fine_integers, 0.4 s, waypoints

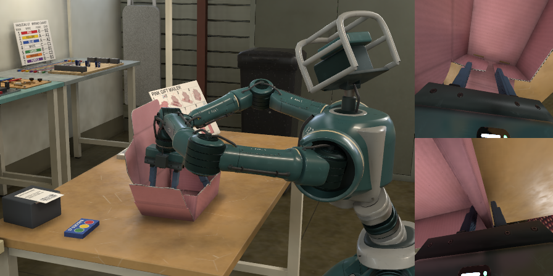R 454 -67 36, -44 -4 -90, 4 -100 2, 32. L 510 168 87, 11 0 -99, -99 -5 -11, 53. Base. Camera -152 1648 660, 33 -91 -25, -94 -34 1
45386,-6696,3607,30328,531,-6994,3153,51014,16807,8746,-22175,21138,-1201,5348,0,0,0

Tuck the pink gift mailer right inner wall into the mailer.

45539,-6926,2966,30213,480,-7064,1245,51034,16857,7208,-22313,21268,-948,5554,-6,-18,-6
